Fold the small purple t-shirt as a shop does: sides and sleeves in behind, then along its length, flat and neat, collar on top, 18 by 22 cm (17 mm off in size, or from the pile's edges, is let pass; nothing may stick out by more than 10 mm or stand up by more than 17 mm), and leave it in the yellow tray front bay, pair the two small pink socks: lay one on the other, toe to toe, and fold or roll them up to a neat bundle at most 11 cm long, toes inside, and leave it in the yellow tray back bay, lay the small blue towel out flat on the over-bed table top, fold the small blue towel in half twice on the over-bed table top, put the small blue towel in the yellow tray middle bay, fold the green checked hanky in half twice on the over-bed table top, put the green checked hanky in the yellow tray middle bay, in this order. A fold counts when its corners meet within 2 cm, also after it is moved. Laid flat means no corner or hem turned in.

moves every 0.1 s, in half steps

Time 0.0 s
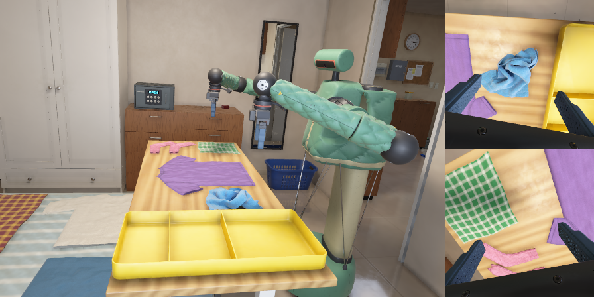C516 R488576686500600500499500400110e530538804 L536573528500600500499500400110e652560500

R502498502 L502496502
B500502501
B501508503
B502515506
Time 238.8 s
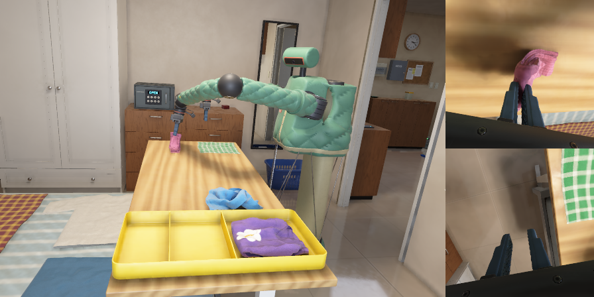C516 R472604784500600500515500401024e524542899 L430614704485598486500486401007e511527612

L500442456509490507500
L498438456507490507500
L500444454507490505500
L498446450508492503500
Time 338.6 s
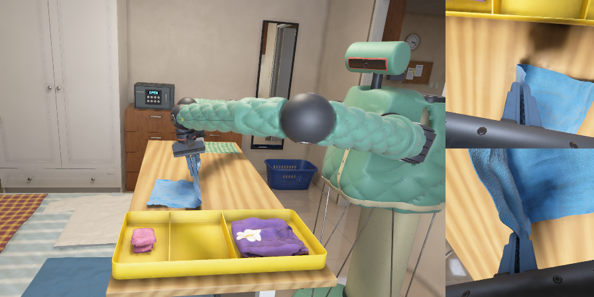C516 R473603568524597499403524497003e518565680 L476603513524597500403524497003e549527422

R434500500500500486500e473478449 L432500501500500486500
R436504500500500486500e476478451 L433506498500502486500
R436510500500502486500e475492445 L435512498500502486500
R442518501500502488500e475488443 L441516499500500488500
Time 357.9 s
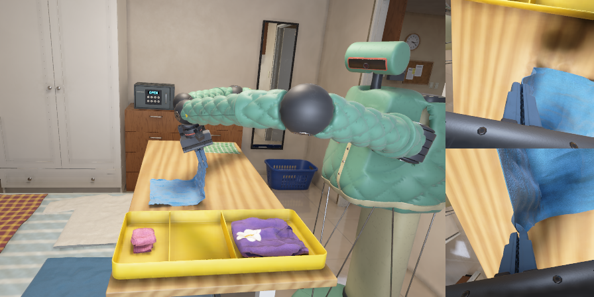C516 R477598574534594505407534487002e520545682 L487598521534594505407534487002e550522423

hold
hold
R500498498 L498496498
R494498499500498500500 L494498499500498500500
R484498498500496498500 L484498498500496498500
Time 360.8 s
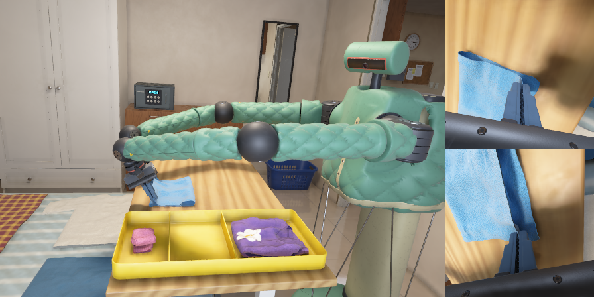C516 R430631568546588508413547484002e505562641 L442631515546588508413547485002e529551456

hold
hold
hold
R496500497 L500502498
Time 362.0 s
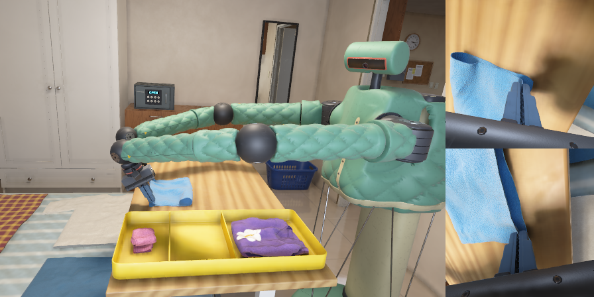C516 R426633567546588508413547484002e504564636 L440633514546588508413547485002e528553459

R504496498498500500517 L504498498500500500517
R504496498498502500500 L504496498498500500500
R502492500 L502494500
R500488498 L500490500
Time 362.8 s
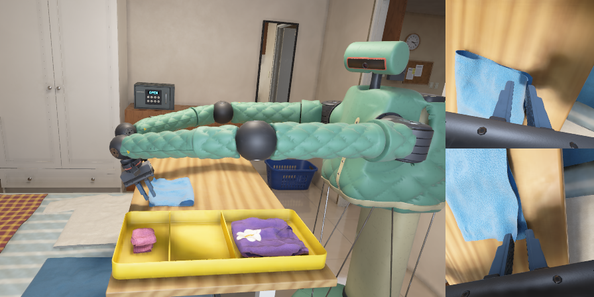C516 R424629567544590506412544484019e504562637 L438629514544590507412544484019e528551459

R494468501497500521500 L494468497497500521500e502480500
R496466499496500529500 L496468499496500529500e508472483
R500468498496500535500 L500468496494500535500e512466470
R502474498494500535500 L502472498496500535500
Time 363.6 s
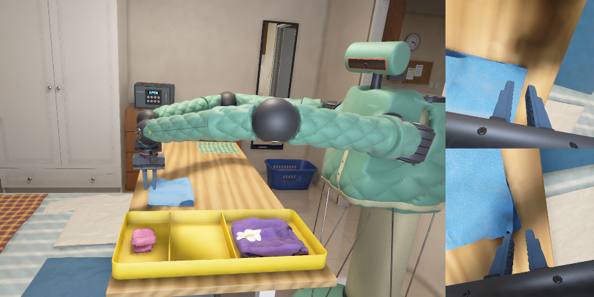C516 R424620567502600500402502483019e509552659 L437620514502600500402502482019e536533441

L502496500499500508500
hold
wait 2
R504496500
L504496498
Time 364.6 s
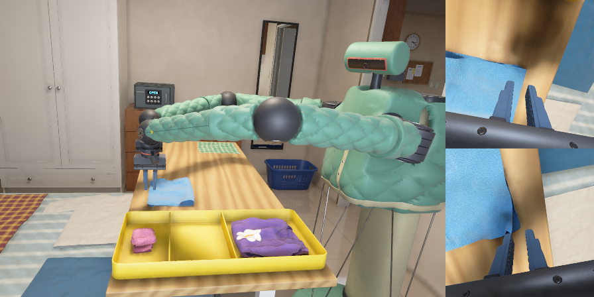C516 R424620567500600499402500483019e510552661 L437621514500600500402500482019e537532440

L502496500
R502498498500500500493 L502496500500500500517
L504496500500504500500
R504496500 L504498498500508500500
R508496501 L504498498500512500500
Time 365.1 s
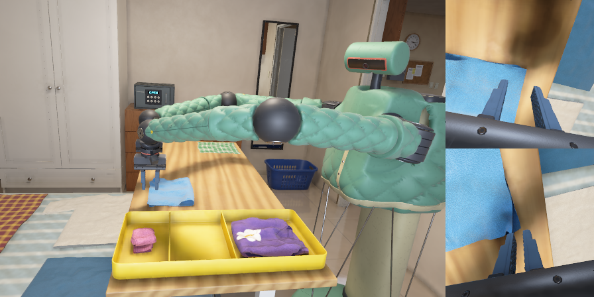C516 R424621567500600499402500483012e510552661 L437621514500600500401500486036e537533440

R508498501500500502500 L504500500500518500500
R510500501 L504500500502528502500e491520511
R510500501 L504500498502534502500
R512500500500500502500 L502500498502534500500
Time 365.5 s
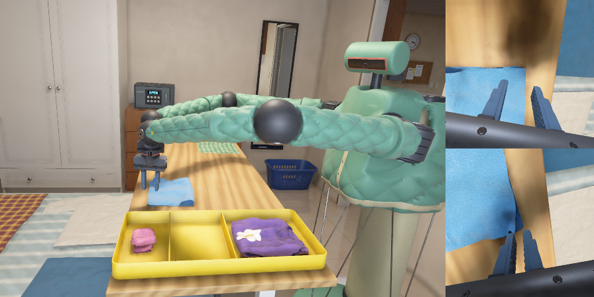C516 R426621567499600499402499483012e510552663 L438621514500600501400500508036e537533439

R512500500 L504502500502534500500
R512500502 L504502500500536500500e490522515
R510500503 L504500500500536500500
R510500501500500502500 L504500500502534500500
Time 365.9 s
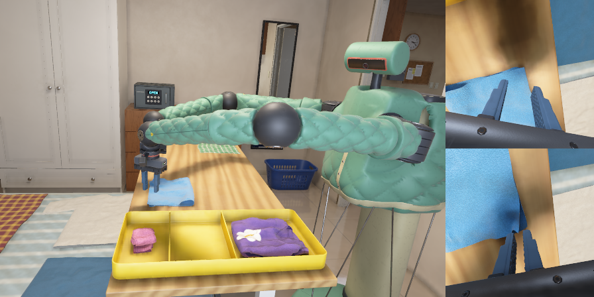C516 R428622568499600499402498483012e511552665 L438622514501600502406500534036e537535439

R512502500 L504502498502536500500
R512502500500500502500 L504502498500536500500
R510502501 L504500500500534500500e488522518
R510502501500500502500 L504500500502534500500
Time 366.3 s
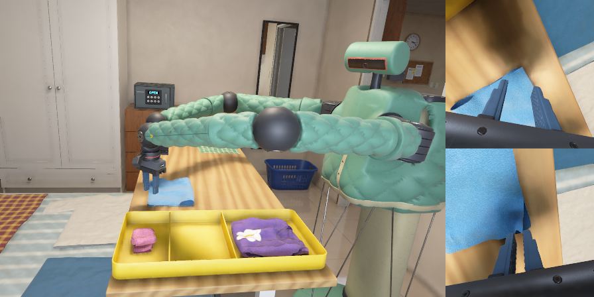C516 R430623568497600500402497483012e512552666 L438623514502600502418500557036e537538438

R510504501 L504500500502534500500
R510504501500500502500 L504502498502536500500e488522518
R510504501 L504502498500536498500
R510504501498500502500 L504500500500536498500
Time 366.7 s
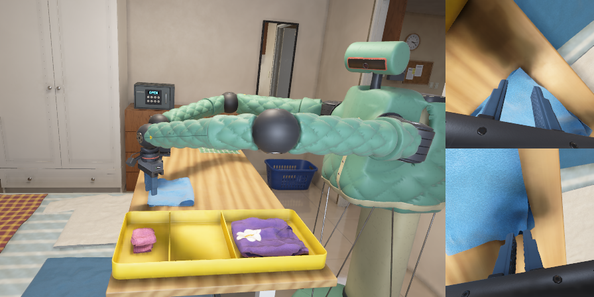C516 R431625569496600499402496483012e512553668 L438624514503600502437501577036e537539438

R508504501 L504500501502534500500
R508504501500500502500 L504502500502534500500
R508504499 L504502498500534500500e488520520
R508506499500500502500 L504500498500536500500
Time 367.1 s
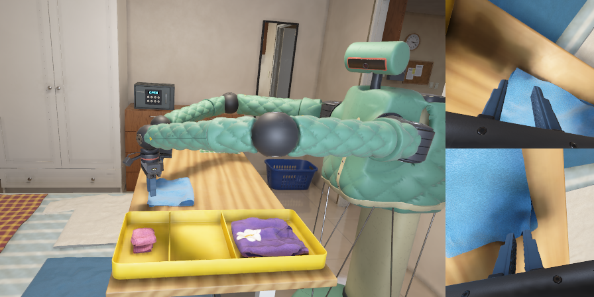C516 R432627569495600499402495482012e513554670 L439625514504600502459500591036e537541438

R508506499 L504500500500534500500
R508504499500500502500 L504500500500528498500
R506502499 L502498500500522498500
R506502499 L502498498500516500500
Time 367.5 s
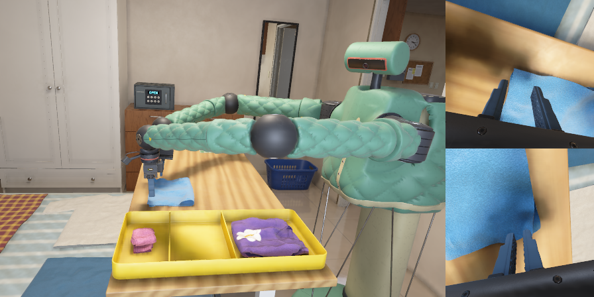C516 R433628569494600499402493483012e513555670 L439625514506600501478501598036e536543439

R504500500 L504500498500510500500
L504498498
Le492510517
hold
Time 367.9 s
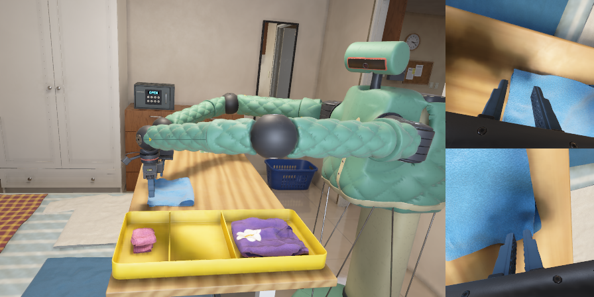C516 R434628569494600499402494482012e513555671 L439626514506600501481501598036e536543439

hold
R504508498
R504520498500500498500
R502522498
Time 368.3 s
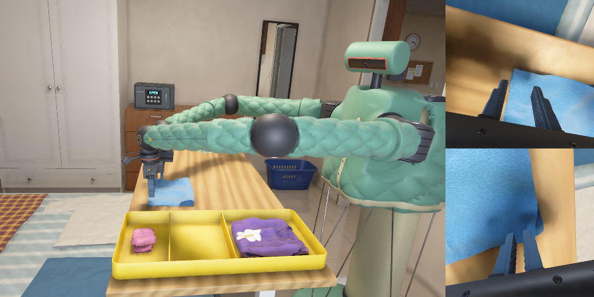C516 R434632569495600499402494483012e513556670 L439626514506600500481501598036e536542439

R502518498
R504512498
R504510498
R502506498
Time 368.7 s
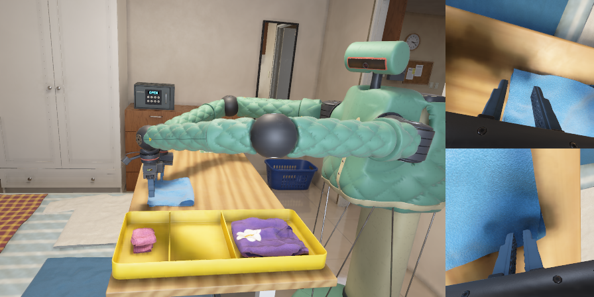C516 R434635569495600499402494482012e513558670 L439626514506600501481501598036e536542439

R502506498
hold
R504500500
hold
hold
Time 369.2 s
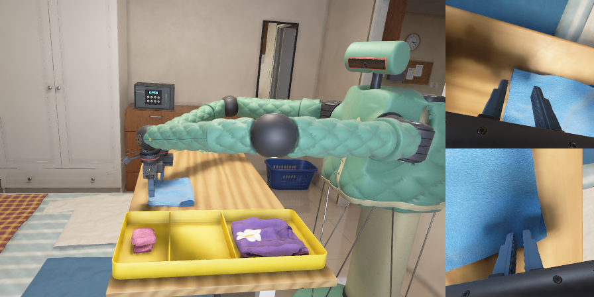C516 R434636569494600499402494482012e513558670 L439626514506600501481501598036e536542439

hold
R492498497500500500530
R481498494
R483498494
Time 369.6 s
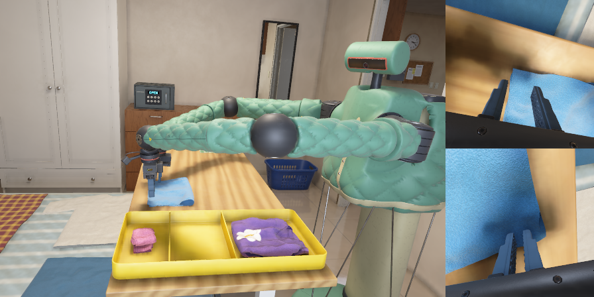C516 R431636569495600499402495483022e512559668 L439626514506600500481501598036e536542439

R492498497
hold
hold
R500494500
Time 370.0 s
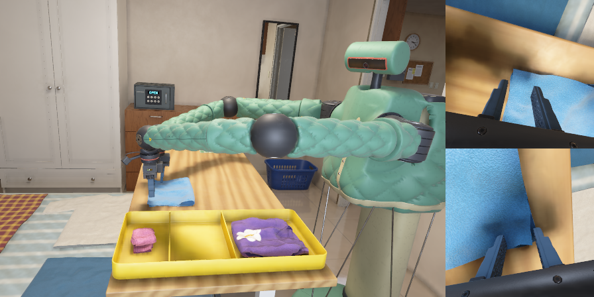C516 R430636568495600499402495483042e512559667 L439626514506600500481501598036e536542439

R500488500
R504474498502500498500
R509460495501500496500
R513450490501500494500
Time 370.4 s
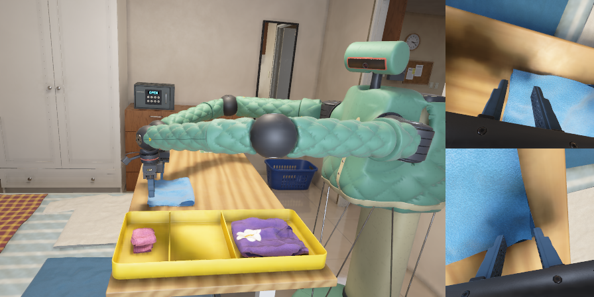C516 R431630568497600499402497482042e512557667 L439626514506600501481501598036e536542439

R517448488501500494500
R515458488501500496500
R513474490
R507488495
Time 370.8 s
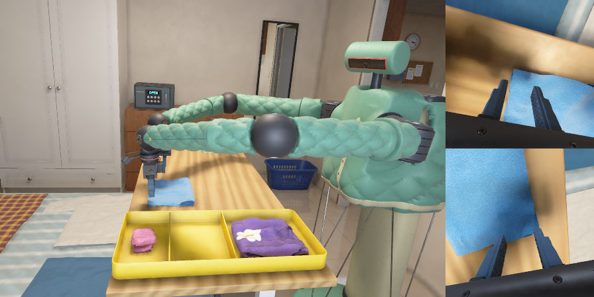C516 R433623566500600500402500482042e511553666 L439626514506600501481501598036e536542439

R504494498
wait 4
R502496498
hold
R504496498
R504496498
hold
R502496498500500500528
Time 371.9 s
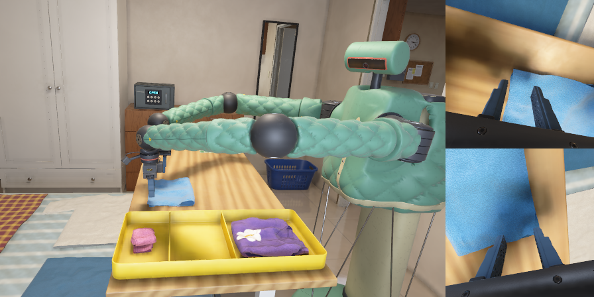C516 R433623566500600500402500482042e511553666 L439626514506600501481501598036e536542439

R504496498500498500500e492504483
R508496499500494500500
R514492498500488500500
R520492498500482500500
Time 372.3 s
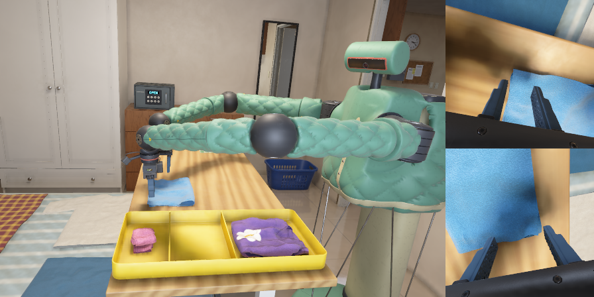C516 R435623566500600500403500476070e512552666 L439626514506600501481501598036e536542439

R524492499500474500500
R528492500500468500500
R530492498500466500500
R530494498500468500500
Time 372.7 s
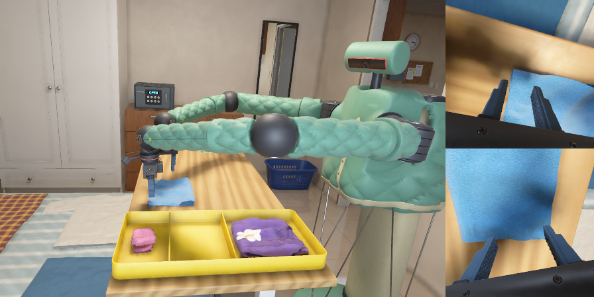C516 R441622566500600500411500454070e513552669 L439626514506600501481501598036e536542439

R530496498500468500500
R528496499500466500500
R528496499500466500500
R528496499500468500500
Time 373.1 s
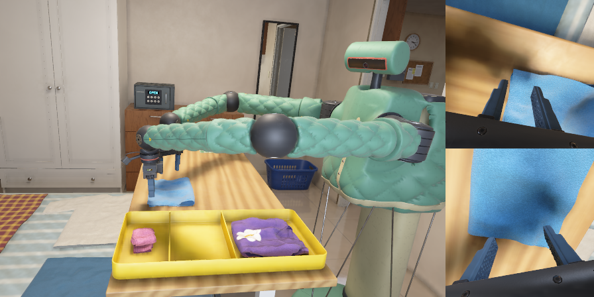C516 R446622566500600500426500433070e514552672 L439626514506600501481501598036e536542439

R530496498500466500500
R528496497500466500500
R526496497500468500500e497500492
R524496499500466500500e497502494
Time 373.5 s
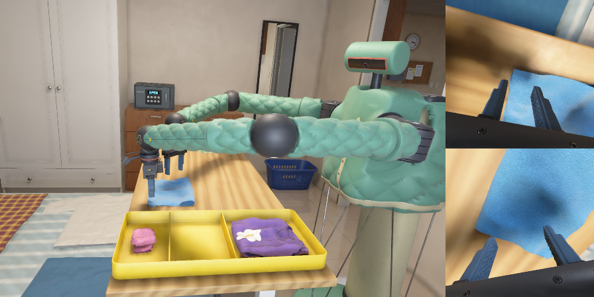C516 R452621565500600499445499417070e515551675 L439626514506600501481501598036e536542439

R522496499500466500500
R522500499502468500500
R522500497502468500500
R520498496500466500500
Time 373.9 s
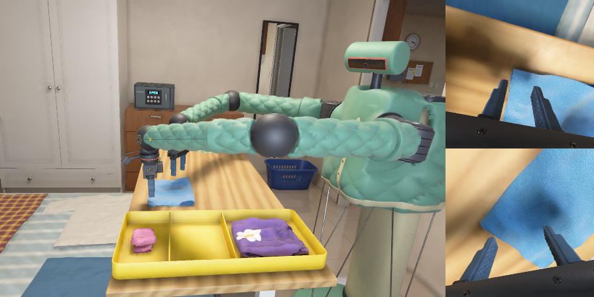C516 R456622565500600500467500405070e516551676 L439626514506600501481501598036e536542439

R518498498500466500500
R520500498500466500500
R520502498500468500500
R520502498500468500500
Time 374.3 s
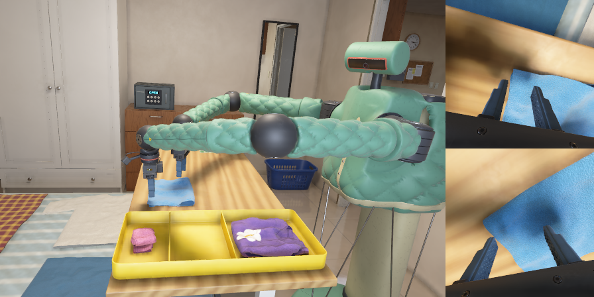C516 R460623565500600500492500400070e517552678 L439626514506600501481501598036e536542439

R524504497500466500500
R526508499500468500500
R526516501500476500500
R528522500500484500500e498510496
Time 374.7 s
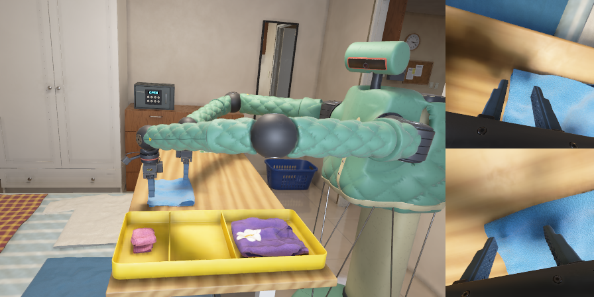C516 R465626565500600499513500401070e518554679 L439626514506600501481501598036e536542439

R520522499500492500500e497512494
R510516501
R504508500
hold
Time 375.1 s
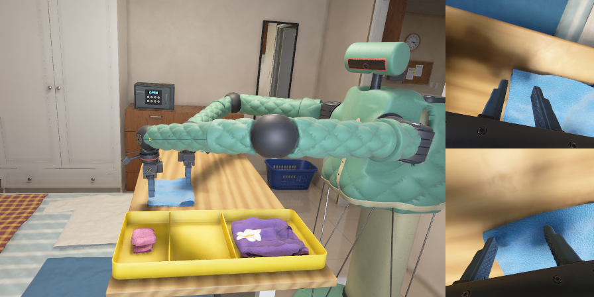C516 R466630565500600499516500401070e518555680 L439626514506600501481501598036e536543439

hold
hold
R506508497
R506520499
R506522499
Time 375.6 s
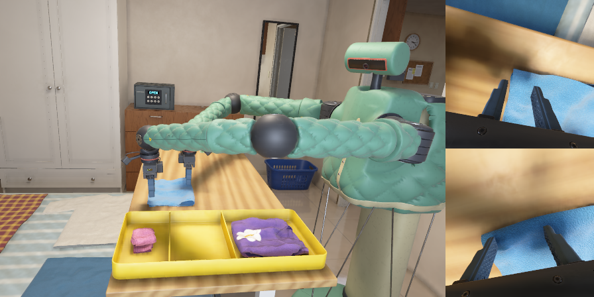C516 R467632565500600499516499401070e518556680 L439626514506600501481501598036e536543439

R506516499
R506512499
R506508499
R504504500
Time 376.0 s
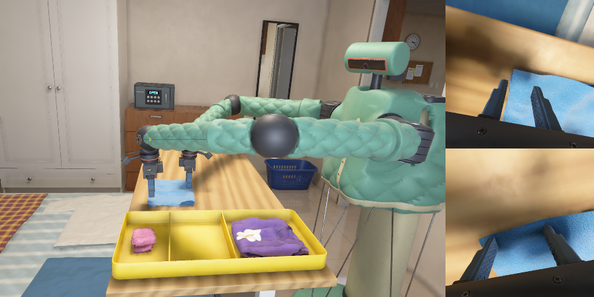C516 R468636565500600499516500401070e518558680 L439626514506600501481501598036e536543439

hold
R502490500
R504480498
R504464487
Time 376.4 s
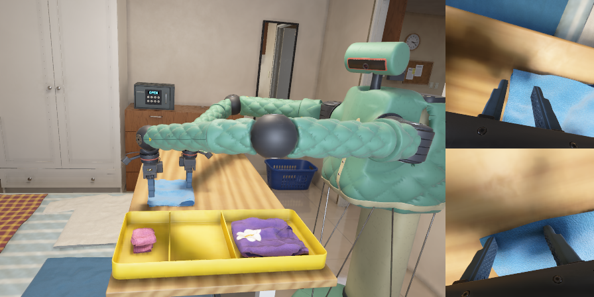C516 R468634566500600499516499401070e518557680 L439626514506600501481501598036e536543439

R507454473
R510458450500500502500
R511470430500500504500
R514484418500500504500e466496426
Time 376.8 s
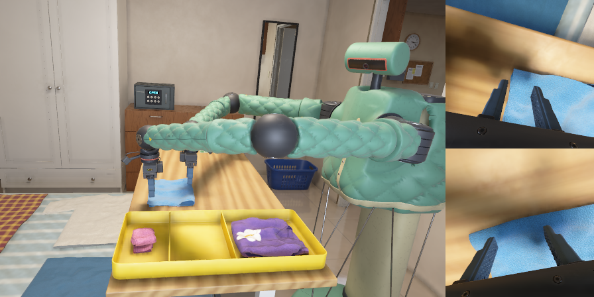C516 R469627556499600499516500401070e515554673 L439626514506600500481501598036e536543439

R517494411500500504500
R516502421499500504500
R516510434499500504500
R513518458
